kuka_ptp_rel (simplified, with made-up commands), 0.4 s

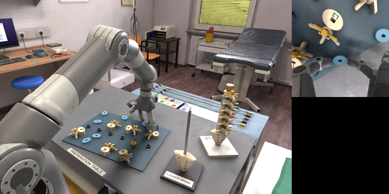R joints -25 58 10 70 -25 61 -62, 651 357 797, 1 3 -100, 16 99 3, 41, tips 0 -34 158, 30 124 157, 0 31 160, -30 122 159. Torso joints 720. Base. Camera 111 -409 1405, 52 74 -43, 82 -57 1

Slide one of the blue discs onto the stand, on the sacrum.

PTP_REL {A1 -0.01, A2 0.06, A3 0.00, A4 -0.04, A5 -0.01, A6 -0.01, A7 0.01}
GRIP(21.5)
SET_thumb({thumb_x 0.0, thumb_y 4.4, thumb_z -0.4})
SET_index({index_x 0.0, index_y -0.2, index_z -0.9})
SET_middle({middle_x 0.0, middle_y -3.9, middle_z 0.7})
